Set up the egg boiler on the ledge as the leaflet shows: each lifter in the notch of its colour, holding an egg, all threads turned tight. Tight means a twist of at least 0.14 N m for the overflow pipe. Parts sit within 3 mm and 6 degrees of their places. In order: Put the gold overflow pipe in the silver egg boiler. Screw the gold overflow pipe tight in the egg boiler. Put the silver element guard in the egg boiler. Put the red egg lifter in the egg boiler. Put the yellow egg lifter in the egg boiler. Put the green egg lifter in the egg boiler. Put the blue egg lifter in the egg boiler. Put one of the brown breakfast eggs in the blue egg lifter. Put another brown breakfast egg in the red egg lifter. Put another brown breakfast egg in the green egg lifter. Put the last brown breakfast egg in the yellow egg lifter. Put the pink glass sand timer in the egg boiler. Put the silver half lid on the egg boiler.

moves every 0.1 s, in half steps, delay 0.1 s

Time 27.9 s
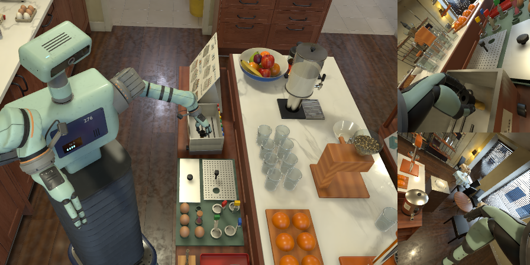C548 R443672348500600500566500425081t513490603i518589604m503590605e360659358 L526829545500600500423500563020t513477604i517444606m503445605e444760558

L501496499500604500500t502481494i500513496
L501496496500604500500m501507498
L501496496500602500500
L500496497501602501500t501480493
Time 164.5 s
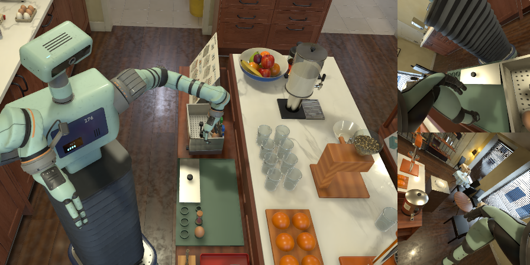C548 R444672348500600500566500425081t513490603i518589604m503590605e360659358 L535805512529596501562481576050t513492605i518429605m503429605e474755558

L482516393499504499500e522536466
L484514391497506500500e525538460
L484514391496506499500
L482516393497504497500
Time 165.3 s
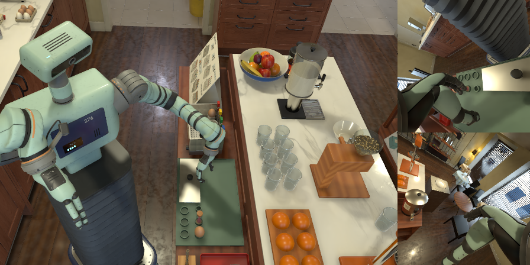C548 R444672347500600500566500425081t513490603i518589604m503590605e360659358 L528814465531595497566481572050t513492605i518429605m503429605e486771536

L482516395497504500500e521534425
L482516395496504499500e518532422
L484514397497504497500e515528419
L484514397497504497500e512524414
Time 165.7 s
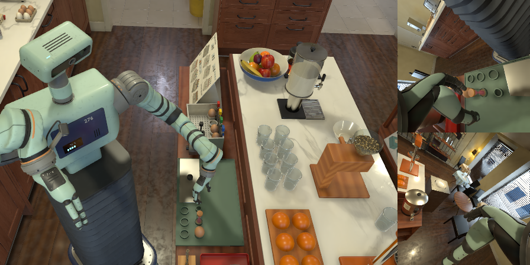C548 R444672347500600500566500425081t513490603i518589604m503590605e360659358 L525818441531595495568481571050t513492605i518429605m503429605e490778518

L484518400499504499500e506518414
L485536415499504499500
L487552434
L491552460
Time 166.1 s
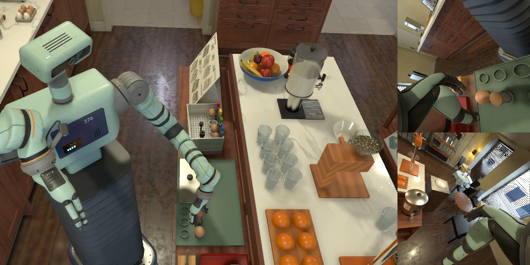C548 R444672347500600500566500425081t513490603i518589604m503590605e360659358 L522826422532595494570481569050t513492605i518429605m503429605e490781501

L496544487
L499526501
L499508504499500499500
hold
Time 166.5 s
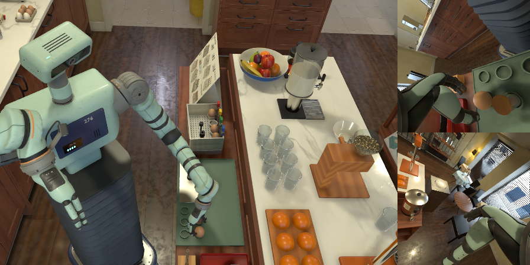C548 R443672347500600500566500425081t513490603i518589604m503590605e360659358 L522833420532594494570481569050t513492605i518429605m503429605e489782498

hold
L500510506
L500526511
L500534508
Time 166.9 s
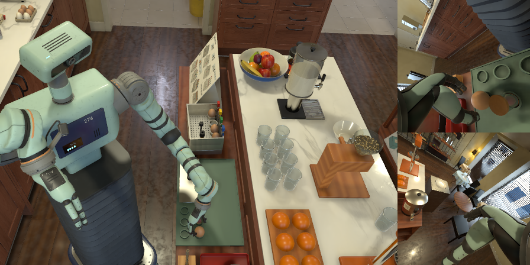C548 R444672347500600500566500425081t513490603i518589604m503590605e360659358 L522836421532594493570481569050t513492605i518429605m503429605e488783499

L499536504
L497532503
L499526501
L499514501
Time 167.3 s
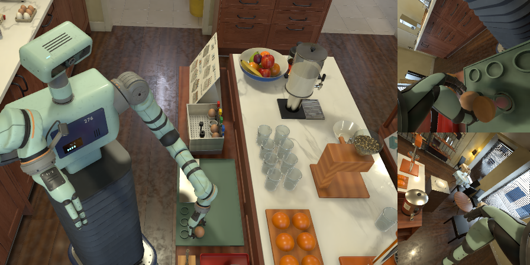C548 R444672347500600500566500425081t513490603i518589604m503590605e360659358 L522844421532594493570481569050t513492605i518429605m503429605e487783497

L499502501
hold
Lt500497500i500503500m501503500
Lt500495500i500505500m501505500
Lt500495500m500505500
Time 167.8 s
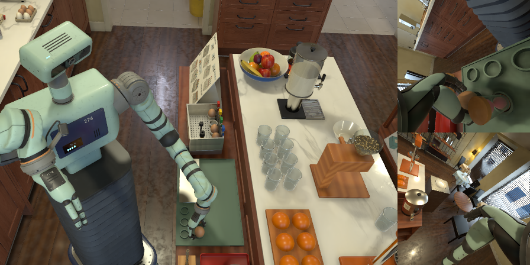C548 R444672347500600500566500425081t513490603i518589604m503590605e360659358 L522844421532594493570481569046t513490605i518432605m504432605e487783497

Lt500495500i500505500m500505500
Lt500496500i500505500m500505500
Lt500496500i500505500m500499500
Lt500499500i500501500m500501500
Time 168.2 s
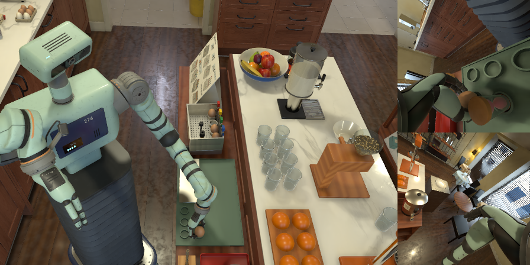C548 R443672347500600500566500425081t513490603i518589604m503590605e360659358 L522844421532594493570481569038t513487605i518436606m504435605e487783497

Lt500494499i500503499
Lt501490498i500506498m500504499
Lt501489498i500507499
Li499508499m500505499
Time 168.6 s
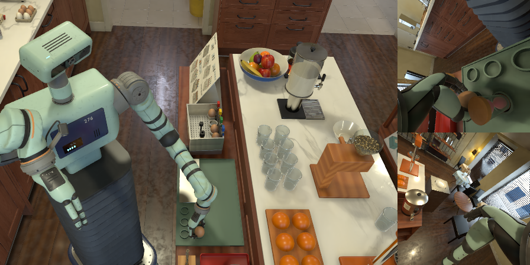C548 R444672347500600500566500425081t513490603i518589604m503590605e360659358 L522844421532594493570481569036t513485604i518436605m503435605e487783497

hold
hold
L499470501i500508499e500500503
L500442500e504498510
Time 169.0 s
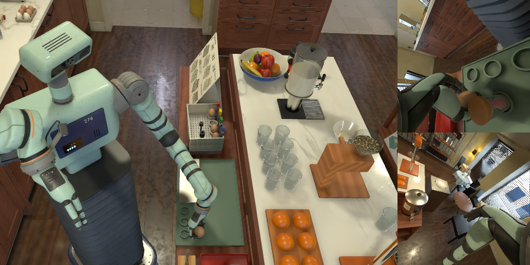C548 R444672347500600500566500425081t513490603i518589604m503590605e360659358 L522842421532594493570481569036t513485604i517437605m503436605e487783497

L499422501e514494514
L499410504e521488518
L502408518e524484527
L503414537e523482539
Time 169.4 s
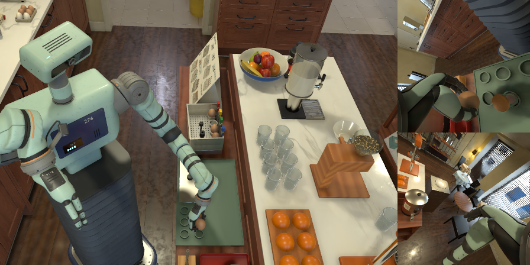C548 R444672347500600500566500425081t513490603i518589604m503590605e360659358 L522824423533594493570481569036t513485604i518437605m503436605e490781502

L506440568501498501500
L509464593
L511480606499496501500
L511488609499496501500t499489498e477480586
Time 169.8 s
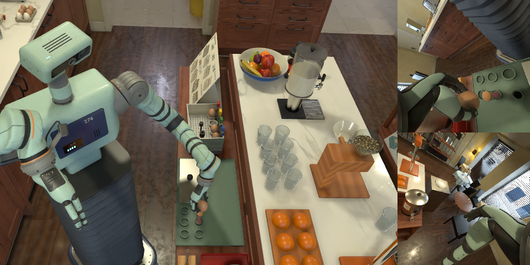C548 R444672347500600500566500425081t513490603i518589604m503590605e360659358 L524814441533594494568481571036t513485604i518437605m503436605e491777519

L511490609501496501500e474478581
L511490609501496501500e471474578
L511490609501496501500e468470575
L511488609501496501500e465468570
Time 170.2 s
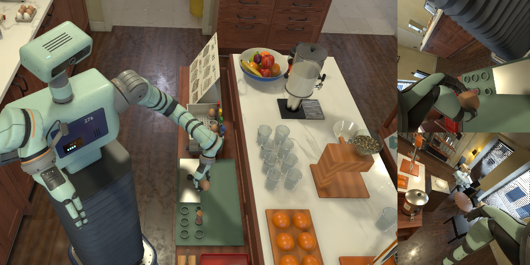C548 R444672347500600500566500425081t513490603i518589604m503590605e360659358 L527813465532595494566482573036t512485604i518437605m503436605e484771537

L511488609501496501500
L509490610
L509490610501496499500
L509490607501496499500e462470544
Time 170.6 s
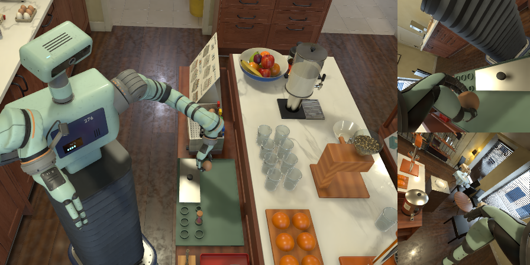C548 R444672347500600500566500425081t513490603i518589604m503590605e360659358 L529811489532595495564482574036t512485604i518437605m503436605e476764550

L509490607501496501500e466472537
L509488607501496501500e471472533
L511488606501496501500t501489499
L511488606503496500500
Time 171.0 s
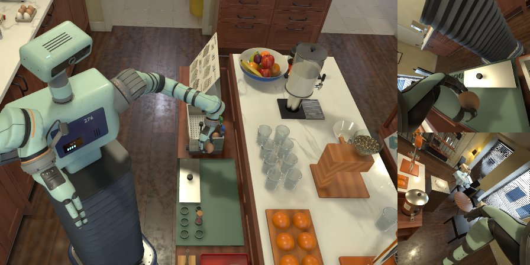C548 R444672348500600500566500425081t513490603i518589604m503590605e360659358 L532809513531595496562483576036t512485604i518437605m503436605e469757558

L509488607501496499500
L509490607500496500500
L511490606501496501500
L511488606503496500500
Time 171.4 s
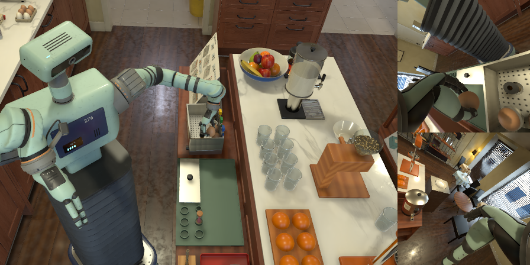C548 R444672348500600500566500425081t513490603i518589604m503590605e360659358 L535807537531595496560483578036t512485605i518437605m503436605e467751562

L509488607503496500500
L511490606503496500500
L509500602503496500500
L508516592503496500500
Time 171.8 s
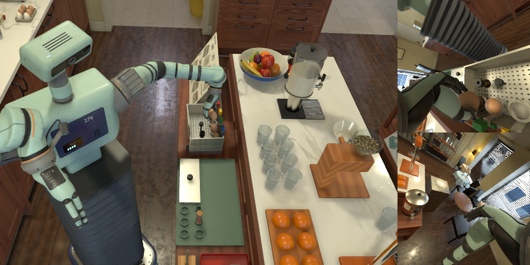C548 R444672348500600500566500425081t513490603i518589604m503590605e360659358 L537806561531595498558483580036t512485605i518437605m503436605e471746564

L505542564
L503562534503498500500
L500562511
L499550499t502489498i499507499
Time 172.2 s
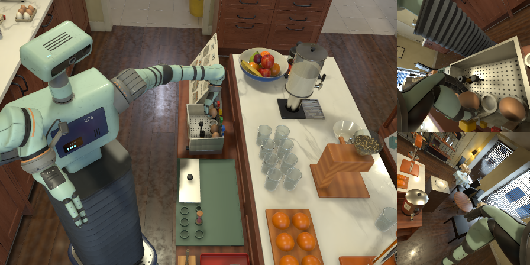C548 R444672348500600500566500425081t513490603i518589604m503590605e360659358 L538818570531595498557483580036t512485605i518437605m503436605e478751559

L499526496
L497506497
hold
hold
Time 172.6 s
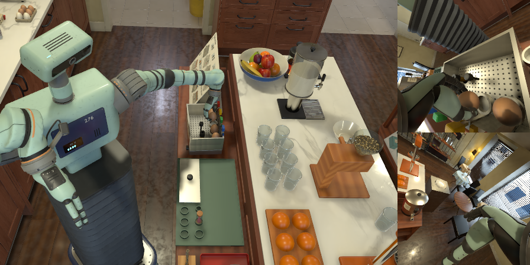C548 R444672348500600500566500425081t513490603i518589604m503590605e360659358 L538822570531595499557482580036t514485605i517437605m503436605e479753557

L504512501
L509526503
L510526501
L506522500
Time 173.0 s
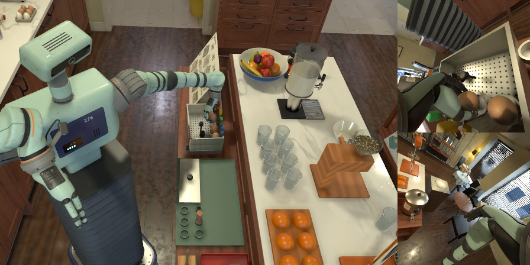C548 R444672348500600500566500425081t513490603i518589604m503590605e360659358 L540827571531595498557483580036t514485605i517437605m503436605e485754553

L503520500t499489498
L499516499
L497506500
L497500500
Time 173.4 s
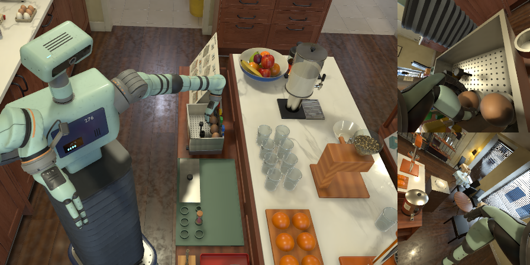C548 R444672347500600500566500425081t513490603i518589604m503590605e360659358 L540830571531595499557482580036t513485605i517437605m503436605e489754550

hold
hold
Lt500492498i500505499m500503499
Lt500497500i500502500m500501500
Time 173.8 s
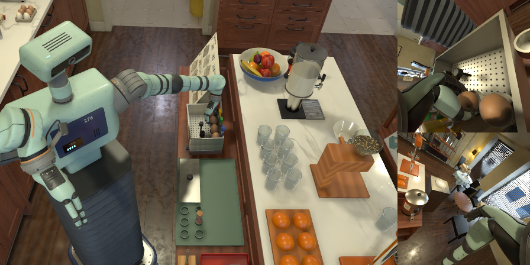C548 R444672348500600500566500425081t513490603i518589604m503590605e360659358 L540831571531595499557482580036t513485604i517436605m503436605e489755550

Lt500501500i500499500m500499500
Lt500501500i500499500m500499500
Lt500502500i500498500m500498500
Lt500502500i500498500m500497500
Lt500504500i500496500m500496500
Lm500498500
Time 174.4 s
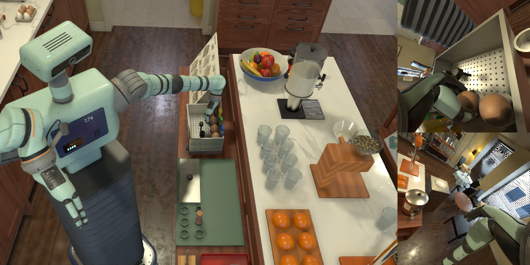C548 R444672348500600500566500425081t513490603i518589604m503590605e360659358 L540831571531595499557482580045t512489604i518432605m503431605e489755550

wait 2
L499496499
hold
L500496500
hold
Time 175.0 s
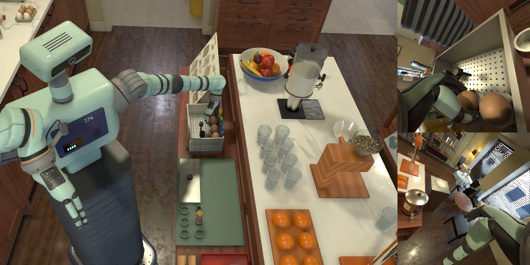C548 R444672348500600500566500425081t513490603i518589604m503590605e360659358 L540831571531595499557482580047t512491604i518431605m503431605e490754550

hold
hold
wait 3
L497496497
hold
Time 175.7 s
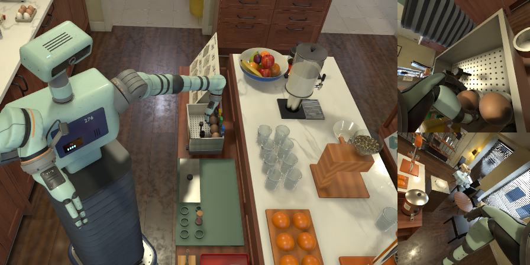C548 R444672348500600500566500425081t513490603i518589604m503590605e360659358 L540831571531595499557482580047t512491604i518431605m503431605e489754550

hold
hold
L496474499
L493448496t500496500i500503500m500503500
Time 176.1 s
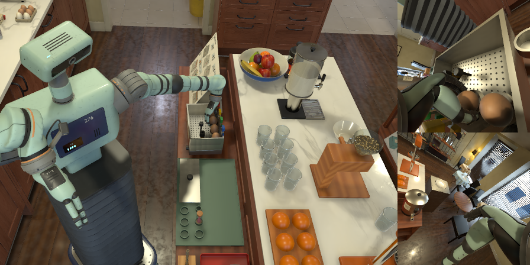C548 R444672348500600500566500425081t513490603i518589604m503590605e360659358 L540829571531595499557482580047t512491604i518431605m503431605e487754552

L490428496i500502500m500501500
L491416497t501492500i500504500m500502500
L494408494t501500500i500501500m501500500
L497410486499498501500t500496500i500503500m500502500
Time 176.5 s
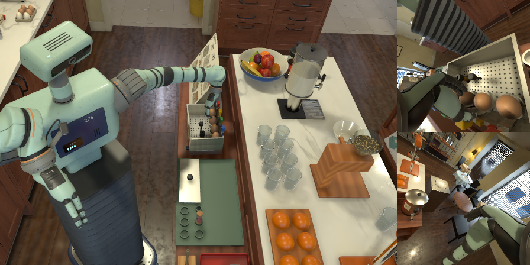C548 R443672348500600500566500425081t513490603i518589604m503590605e360659358 L539811570531595500557481580039t513485605i517434605m503433605e476748561

L495430456497492503500t500501500i500501500m500502500
L491454424497488506500t500497500i500502500m500501500
L488480404499486507500t500501500i501500500m500501500
L486500394496484507500i501500500e477520497
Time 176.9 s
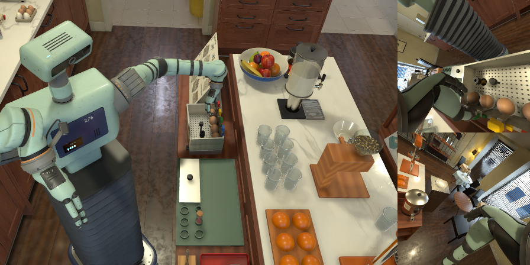C548 R444672348500600500566500425081t513490603i518589604m503590605e360659358 L537801556528596503551483584037t513484605i518436606m503434605e469744565

L486508391496484507500e484528490
L486510391496484507500
L486510391496484507500i499500500
L486510391497484509500
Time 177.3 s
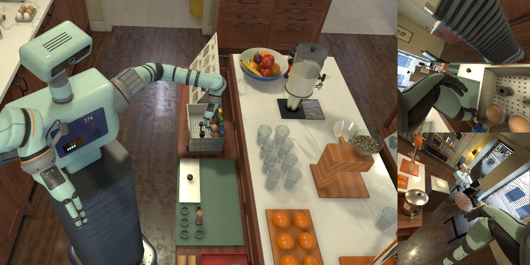C548 R444672348500600500566500425081t513490603i518589604m503590605e360659358 L534804532522597504541487590038t513486605i518435606m503435605e467750563

L486508391496484507500
L486508391496484507500
L486510391496482507500e515534476
L485510393497484506500e517536472
